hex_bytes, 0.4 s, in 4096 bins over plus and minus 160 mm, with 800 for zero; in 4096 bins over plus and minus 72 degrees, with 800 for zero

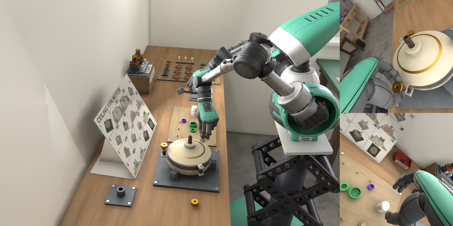R 168 775 1482, 0 100 -1, -100 0 10, 51, tips 15 14 124, 23 80 125, 6 80 125, -10 40 66, -22 39 60. L 166 817 1178, -1 100 -2, -25 1 97, 19, tips 16 -29 124, 23 -63 125, 6 -64 125, -10 -43 56, -22 -42 51. Base. Camera 926, 2 52 85, 100 -3 0

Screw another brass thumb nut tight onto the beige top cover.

8008008008008008007758008008008008008008008008008008008008008008007FE7FF806800800800F507EE7ED7F48088107F3800800800800800800800800800800800800
